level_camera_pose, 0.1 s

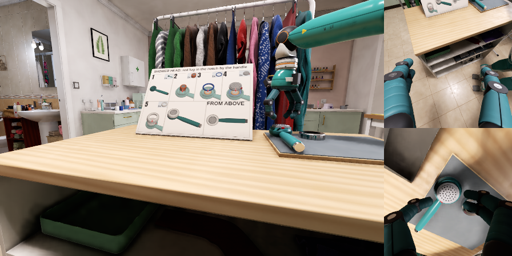R 287 52 538, 0 100 1, 92 0 39, 54, tips 0 -36 134, 12 35 134, -12 35 134. L -421 -104 62, 46 66 60, 75 6 -65, 126, tips 0 75 145, 12 -74 147, -12 -74 147. Base. Head -45 9. Camera 984, 0 16 99, 100 0 0
R572513384500600501592500539054t500500500i500500500m500500500 L395474265546566560575506435126t500500500i500500500m500500500 B500500500 E500500

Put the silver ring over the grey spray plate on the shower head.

R572513384500600501592500539101t500471512i500529513m500529513
